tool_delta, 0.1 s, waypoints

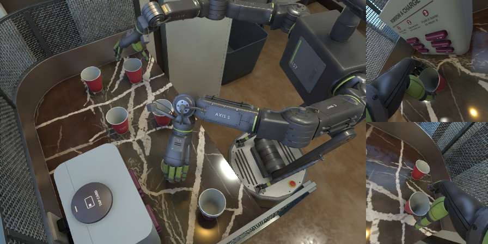R -212 752 804, 0 100 0, -100 0 5, 96, tips 15 -12 123, 21 106 124, 4 106 125, -13 107 122, -28 104 102. L -35 782 349, 0 100 0, 27 0 96, 72, tips 15 -6 125, 21 -94 126, 4 -93 126, -12 -90 122, -28 -92 108. Base. Camera 1822, -1 84 55, 100 1 0

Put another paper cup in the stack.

R500500500500500498500i500500500r500500500 L500500501500500499483t501496500i500505500m500503500r500502500l500502501
